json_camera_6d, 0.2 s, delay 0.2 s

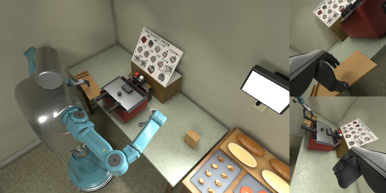R 47 150 1166, 1 62 78, -2 -78 62, 0, tips 21 44 81, 17 48 124, 6 44 75. L -525 -74 1696, 23 47 85, -76 63 -14, 59, tips 15 -10 124, 21 -84 126, 4 -84 125. Base. Camera 2139, -1 -62 -78
{"right": {"position": [0.047, 0.150, 1.166], "rotation": [-1.000, 0.021, -0.006, -0.020, -0.783, 0.622], "gripper": 0.000, "thumb": [0.021, 0.044, 0.081], "index": [0.017, 0.048, 0.124], "middle": [0.006, 0.044, 0.075]}, "left": {"position": [-0.525, -0.074, 1.696], "rotation": [0.605, 0.618, -0.501, -0.762, 0.632, -0.140], "gripper": 0.059, "thumb": [0.015, -0.010, 0.124], "index": [0.021, -0.084, 0.126], "middle": [0.004, -0.084, 0.125]}, "base": [0.000, 0.000, 0.000]}

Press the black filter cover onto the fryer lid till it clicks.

{"right": {"position": [0.048, 0.150, 1.166], "rotation": [-1.000, 0.021, -0.006, -0.020, -0.783, 0.622], "gripper": 0.000, "thumb": [0.021, 0.044, 0.081], "index": [0.017, 0.048, 0.125], "middle": [0.006, 0.044, 0.075]}, "left": {"position": [-0.523, -0.059, 1.717], "rotation": [0.607, 0.618, -0.499, -0.761, 0.633, -0.141], "gripper": 0.060, "thumb": [0.015, -0.009, 0.124], "index": [0.021, -0.084, 0.126], "middle": [0.004, -0.084, 0.125]}, "base": [0.000, 0.000, 0.000]}
